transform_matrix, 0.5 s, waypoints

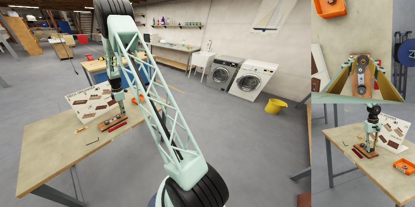R 825 -119 87, 0 -1 -100, -98 18 0, 45. Base. Camera 44 152 769, 59 -53 -61, -67 -74 0
matrix: -0.185 -0.983 -0.004 0.825 -0.983 0.185 -0.009 -0.119 0.010 0.002 -1.000 0.087; gripper: 0.045
base: 0.000 0.000 0.000

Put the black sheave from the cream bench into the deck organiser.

matrix: -0.009 -1.000 0.001 0.839 -1.000 0.009 0.006 -0.017 -0.006 -0.001 -1.000 0.084; gripper: 0.036
